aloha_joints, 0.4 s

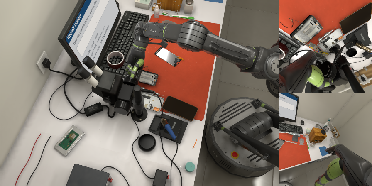R joints 139 13 -80 92 -78 102 -99, 360 27 1214, 0 0 -100, 100 0 0, 96, tips 15 -12 123, 21 106 124, 4 106 125, -13 107 122, -28 104 102. L joints -51 133 6 73 98 -83 -42, 341 644 915, -64 76 -12, -12 5 99, 58, tips 16 -15 124, 24 -87 125, 6 -88 125, -10 -40 64, -21 -39 58. Torso joints 323. Camera -254 903 1926, 45 -22 -87, -49 -87 -3
[-0.894, 2.316, 0.100, 1.276, 1.716, -1.442, -0.740, 0.60, 0.016, -0.015, 0.124, 0.024, -0.087, 0.125, 0.006, -0.088, 0.125, -0.010, -0.040, 0.064, -0.021, -0.039, 0.058, 2.424, 0.221, -1.393, 1.598, -1.357, 1.783, -1.721, 1.00, 0.015, -0.012, 0.123, 0.021, 0.106, 0.124, 0.004, 0.106, 0.125, -0.013, 0.107, 0.122, -0.028, 0.104, 0.102, 0.323]

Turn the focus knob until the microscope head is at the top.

[-0.768, 2.313, -0.015, 1.629, 1.222, -1.362, 0.228, 0.45, 0.016, -0.032, 0.122, 0.023, -0.074, 0.125, 0.006, -0.075, 0.124, -0.010, -0.040, 0.060, -0.021, -0.040, 0.055, 2.422, 0.222, -1.395, 1.604, -1.358, 1.781, -1.718, 1.00, 0.015, -0.012, 0.123, 0.021, 0.106, 0.124, 0.004, 0.106, 0.125, -0.013, 0.107, 0.122, -0.028, 0.104, 0.102, 0.324]
